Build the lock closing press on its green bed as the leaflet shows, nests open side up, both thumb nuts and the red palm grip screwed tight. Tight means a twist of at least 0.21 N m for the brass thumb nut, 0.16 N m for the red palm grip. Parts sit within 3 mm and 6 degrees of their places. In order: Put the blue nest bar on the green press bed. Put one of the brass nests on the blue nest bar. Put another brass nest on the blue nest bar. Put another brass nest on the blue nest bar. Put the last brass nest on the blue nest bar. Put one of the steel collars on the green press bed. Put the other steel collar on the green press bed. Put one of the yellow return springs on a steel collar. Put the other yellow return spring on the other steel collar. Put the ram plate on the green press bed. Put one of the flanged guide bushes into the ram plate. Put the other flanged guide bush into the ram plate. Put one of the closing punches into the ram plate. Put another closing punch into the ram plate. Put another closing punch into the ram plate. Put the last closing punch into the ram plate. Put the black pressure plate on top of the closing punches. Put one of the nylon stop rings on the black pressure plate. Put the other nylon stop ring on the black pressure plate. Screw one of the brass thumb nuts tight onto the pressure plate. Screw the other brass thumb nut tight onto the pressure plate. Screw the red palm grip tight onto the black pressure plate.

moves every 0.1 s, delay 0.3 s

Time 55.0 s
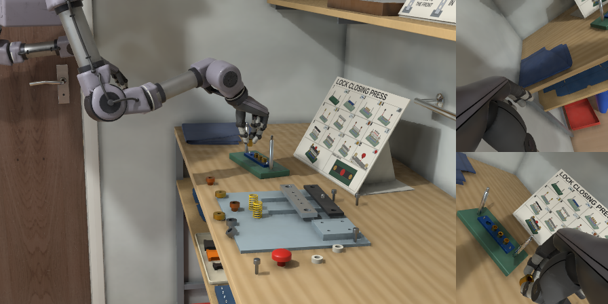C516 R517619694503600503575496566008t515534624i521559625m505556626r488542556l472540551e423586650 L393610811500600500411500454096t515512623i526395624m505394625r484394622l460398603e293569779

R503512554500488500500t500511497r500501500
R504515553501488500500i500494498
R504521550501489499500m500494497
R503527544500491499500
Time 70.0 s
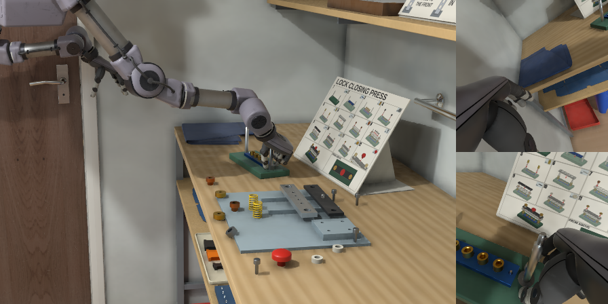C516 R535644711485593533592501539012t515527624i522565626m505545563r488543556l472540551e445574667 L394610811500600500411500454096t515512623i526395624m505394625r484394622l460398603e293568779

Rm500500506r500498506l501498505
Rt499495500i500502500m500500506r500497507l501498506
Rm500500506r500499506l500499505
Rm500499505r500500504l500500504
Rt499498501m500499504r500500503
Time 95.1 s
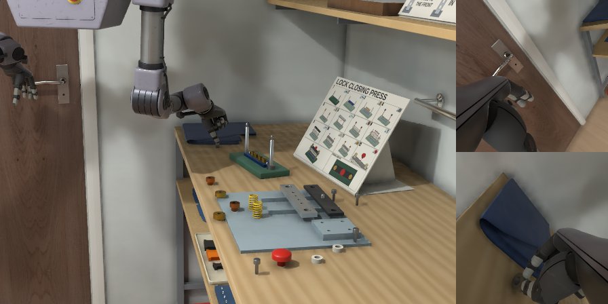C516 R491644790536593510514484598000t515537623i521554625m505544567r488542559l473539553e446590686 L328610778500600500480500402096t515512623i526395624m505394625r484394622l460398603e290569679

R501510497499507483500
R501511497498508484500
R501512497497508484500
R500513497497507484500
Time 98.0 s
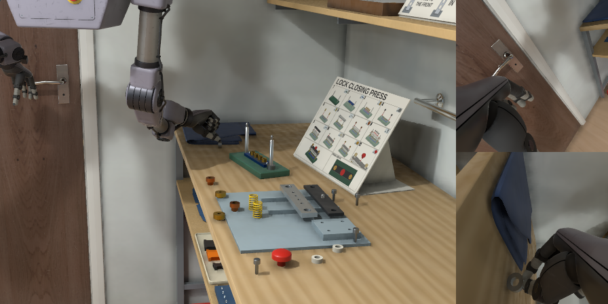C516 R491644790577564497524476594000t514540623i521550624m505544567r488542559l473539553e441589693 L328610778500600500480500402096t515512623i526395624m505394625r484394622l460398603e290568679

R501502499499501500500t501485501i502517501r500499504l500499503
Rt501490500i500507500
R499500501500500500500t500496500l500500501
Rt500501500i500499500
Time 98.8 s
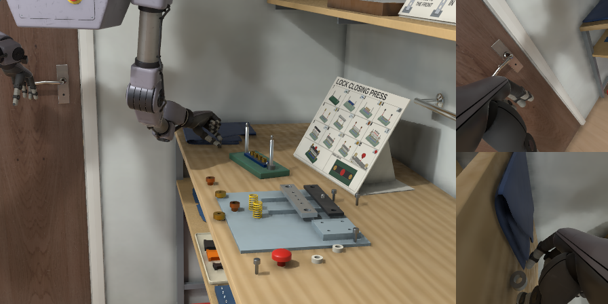C516 R492645789576565496524478594022t515520624i523571625m505544574r489540566l473538559e441589693 L328610778500600500480500402096t515512623i526395624m505394625r484394622l460398603e290568679

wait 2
R501499500498497501500
R501499500496494501500
R502501500494493501500
R502503500494493501500
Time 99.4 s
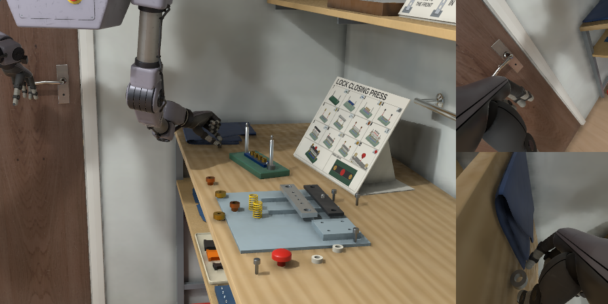C516 R492645789576565496524478594019t515523624i523570626m505544574r489540566l473538560e442589693 L328610778500600500480500402096t515512623i526395624m505394625r484394622l460398603e290568679

R501505500497495501500
R500507499
R499507499
R500504501
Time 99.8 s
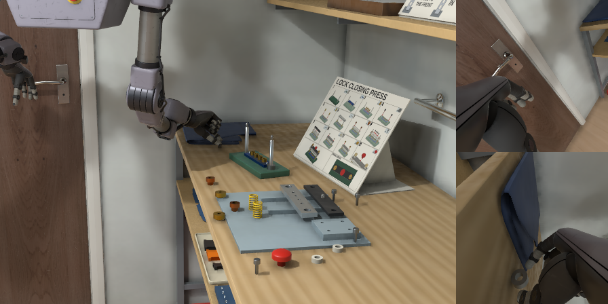C516 R492646789575566498515485598019t515523624i523570626m505544574r489540566l473538560e442589691 L328610778500600500480500402096t515512623i526395624m505394625r484394622l460398603e290568679

R500502501
R500501500
hold
Rt500501500i500498500
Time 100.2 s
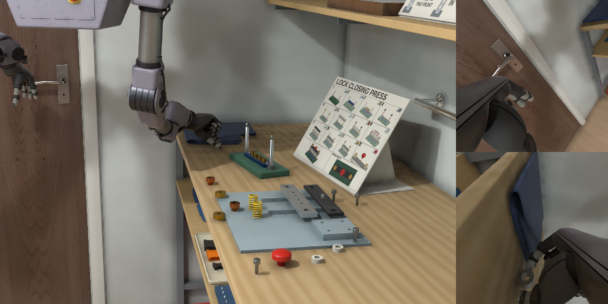C516 R492648789575566499514486598019t515523624i523570626m505544574r489540566l473538560e443589691 L328610778500600500480500402096t515512623i526395624m505394625r484394622l460398603e290568679

Rt500504500i500495500
hold
Rt500504500i500495500
Rt500504500i500495500
Rt500504500i500495500
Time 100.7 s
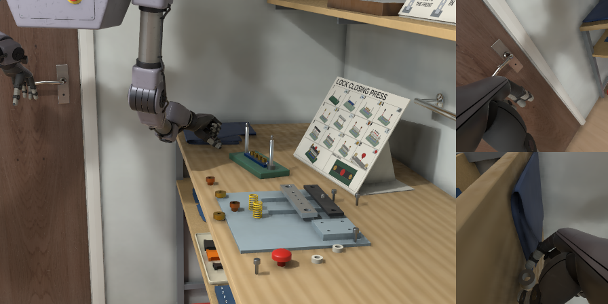C516 R492648789575566499514486598017t515524624i522569626m505544574r489540566l473538560e443589691 L328610778500600500480500402096t515512623i526395624m505394625r484394622l460398603e290568679

Rt500502500i500497499
Rt500508498i499491497m500500499r500500498l500500499
Rt502515495i499485494m500500497r500500497l500500497
Rt502517495i499484494
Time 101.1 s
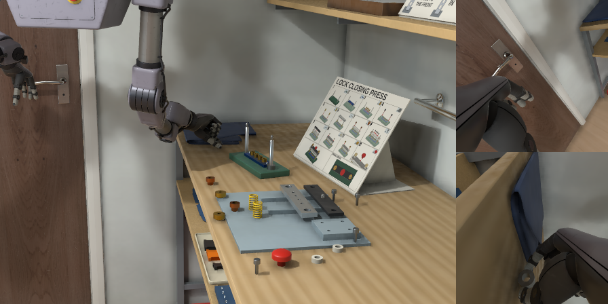C516 R492648789575566499514486598012t515527625i522564626m505544574r489540566l473538560e443589691 L328610778500600500480500402096t515512623i526395624m505394625r484394622l460398603e290568679

Rt503517495i499483494m500500497r500500497
Rm500500497r500500497l500500498
Rm500500497l500500498
Rm500500497r500500497l500500498
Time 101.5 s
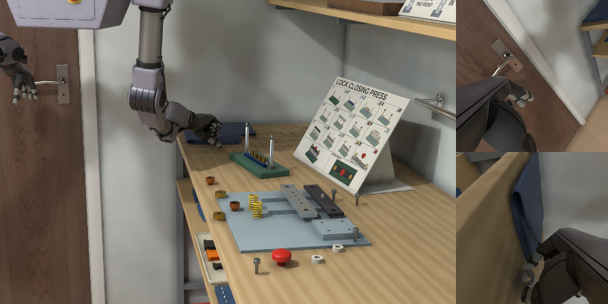C516 R492648789575566499514486598010t514529624i522563625m505544572r489540564l473538558e443589691 L328610778500600500480500402096t515512623i526395624m505394625r484394622l460398603e290568679

Rm500500497l500500498
Rt504517495m500500497r500501497l500501498
hold
R500499500500501501500m500500497r500501498l500501498
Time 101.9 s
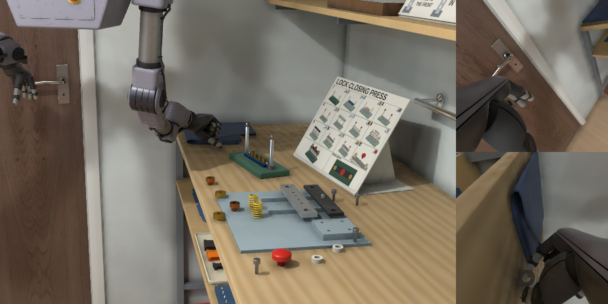C516 R492648789575566499514486598009t514529624i522562625m505544568r489540560l473538555e443589691 L328610778500600500480500402096t515512623i526395624m505394625r484394622l460398603e290568679

R502497500500503507500
R502495501500506514500
R502496501500507517500m500501499r500502499l500501499
R502497501500507517500
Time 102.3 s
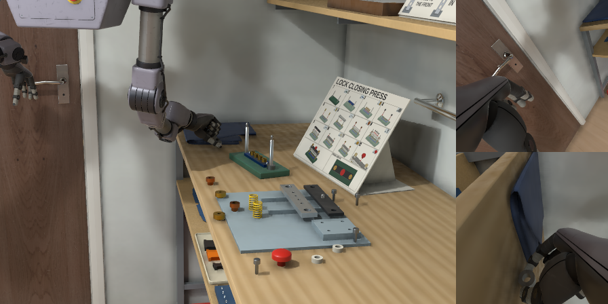C516 R492648789574567498515486598009t514529624i522562625m505544564r488541557l473539552e443589691 L328610778500600500480500402096t515512623i526395624m505394625r484394622l460398603e290568679

R503498500501507516500
R502498499502507516500
R502498499502507517500
R503498499502507517500
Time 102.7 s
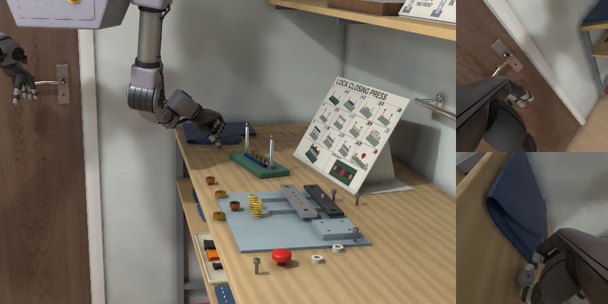C516 R493647789555583493527490596010t514529624i522562625m505545563r488543556l472540551e442589693 L328610778500600500480500402096t515512623i526395624m505394625r484394622l460398603e290568679

R503499499502507517500
R502499499503507517500
R502499498504507516500
R503500498504507516500
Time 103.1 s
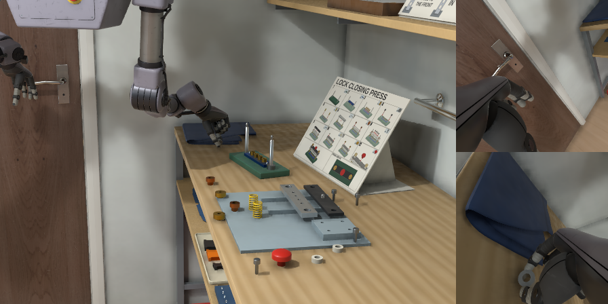C516 R493647788532594492539495592010t514529624i522562625m505545563r488543556l472540551e444589694 L328610778500600500480500402096t515512623i526395624m505394625r484394622l460398603e290568679

R503501498504507517500
R503500498505507516500
R502500498505507516500
R502501497505507516500
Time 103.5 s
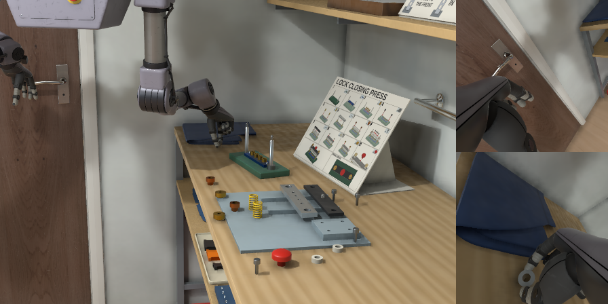C516 R493648788508600495548500588010t514529624i522562625m505545563r488543556l472540551e449590693 L328610778500600500480500402096t515512623i526395624m505394625r484394622l460398603e290568679

R503502497506507516500t505517495
R503502497507507516500
R503503497507507515500
R503502498507507515500
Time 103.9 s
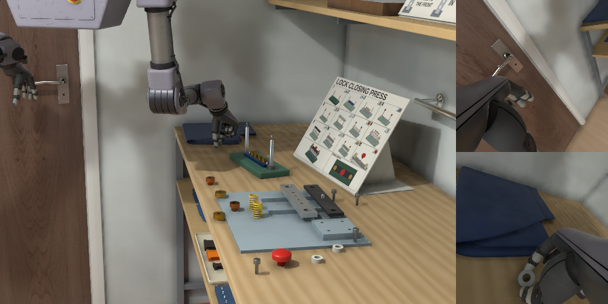C516 R493648787484599504556506582010t514529624i522562625m505545563r488543556l472540551e457590690 L328610778500600500480500402096t515512623i526395624m505394625r484394622l460398603e290568679

R502503498508507515500
R502503498508507514500
R502503498505504509500
hold
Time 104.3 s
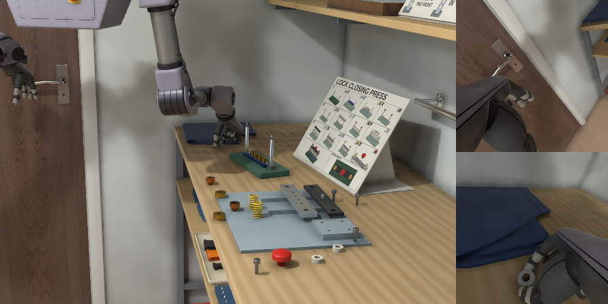C516 R493649787464592517563511577010t516529624i522563625m505545563r488543556l472540551e464590685 L328610778500600500480500402096t515512623i526395624m505394625r484394622l460398603e290568679

hold
hold
hold
R499501501t502513497i499487496
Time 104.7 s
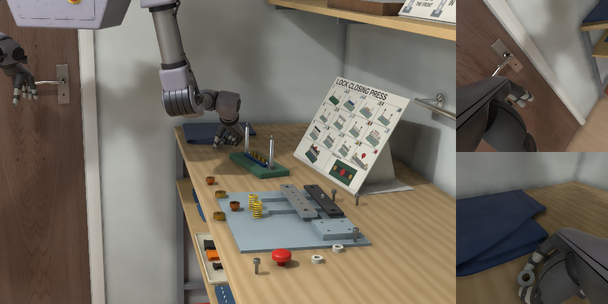C516 R493649787455586525565513575010t516529624i522563625m505545563r488543556l472540551e468589682 L328610778500600500480500402096t515512623i526395624m505394625r484394622l460398603e290568679

R499501501501500499500t501504499i500496499
Rt500499500i500501500
R500500500500500500500
Rt500499500i500501500
hold
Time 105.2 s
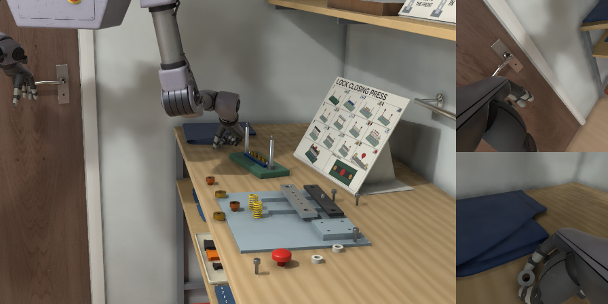C516 R493650787456586525565511575011t515528624i522563626m505545563r488543556l472540551e467589682 L328610778500600500480500402096t515512623i526395624m505394625r484394622l460398603e290568679

Rt500497500i500503500
Rt501494500i501506500m500499503r500499503l500499502
Rt500495500i501507500m500499506r500499505l500499504
Rt500498500i501504500m500500507r500499505l500499504
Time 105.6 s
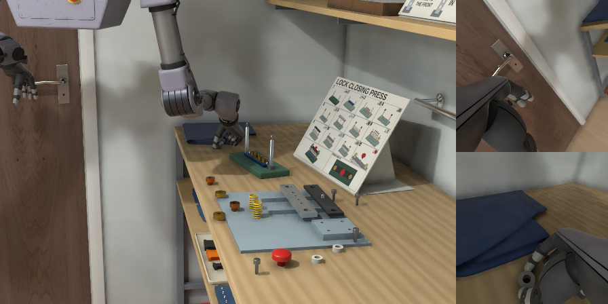C516 R493650787456586525565512575014t515526624i522565626m505545563r488543556l472540551e467589682 L328610778500600500480500402096t515512623i526395624m505394625r484394622l460398603e290568679

Ri500502500m500500506r500499505l500499505
Rm500500505r500499505l500499504
Rm500499504r500499504l500499504
Rr500499503
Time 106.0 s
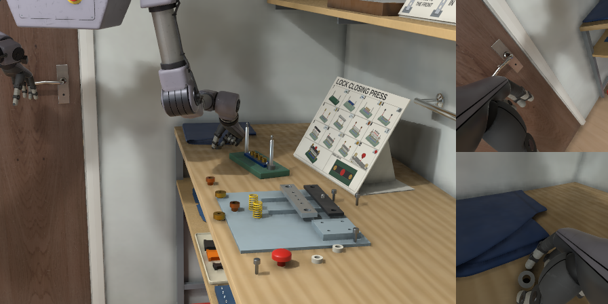C516 R493650787456586525565512575021t515522624i523571626m505544569r488542561l473539555e467589682 L328610778500600500480500402096t515512623i526395624m505394625r484394622l460398603e290568679

hold
R500500500500500499500m500500501
R499500500499501495500
R498500500497502490500
R497500500496503488500
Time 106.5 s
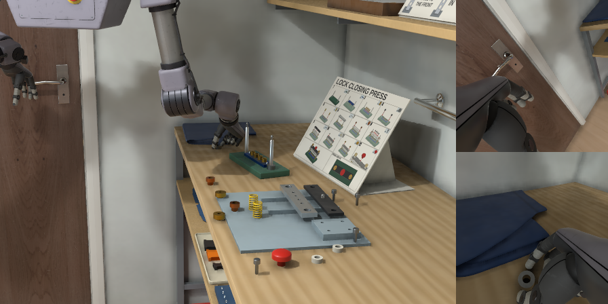C516 R493650787456586525565512575020t515522624i523571626m505543574r489540566l473538559e467589682 L328610778500600500480500402096t515512623i526395624m505394625r484394622l460398603e290568679

R498500500497504488500i500499500
R499500500498503493500
hold
hold
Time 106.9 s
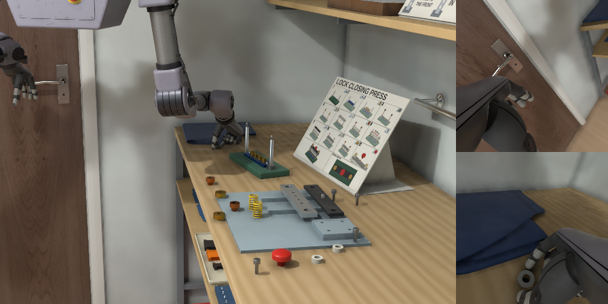C516 R493650787467592523568507573020t515522624i523571626m505543574r489540566l473538560e462590683 L328610778500600500480500402096t515512623i526395624m505394625r484394622l460398603e290568679

Rt500501500i500498500
Rt500504500i500495500
hold
Rt500505500i500495500
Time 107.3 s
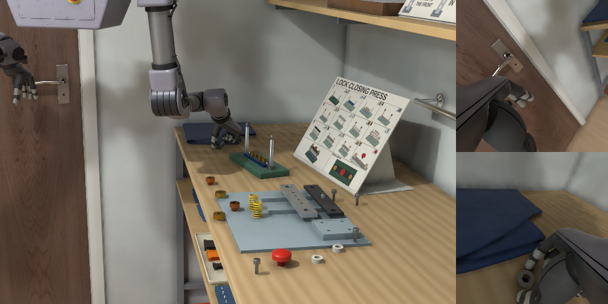C516 R493650787473594522570504571020t515522624i523570626m505543574r489540566l473538560e459590684 L328610778500600500480500402096t515512623i526395624m505394625r484394622l460398603e290568679

Rt499504500i499495500
Rt499504500i499495500
Rt499505500
Rt500504499i500496499
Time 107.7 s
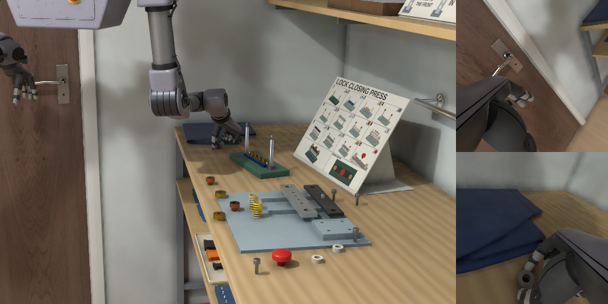C516 R493650787473594522570504571014t516525624i522565626m505543574r489540566l473538560e459590684 L328610778500600500480500402096t515512623i526395624m505394625r484394622l460398603e290568679

Rt500508498i499493497m500500498r500500498l500500498
Rt501512497i499489496m500500497r500500497
Rt501512497m500500497l500500497
Rt501513497i499489497m500500497r500500497
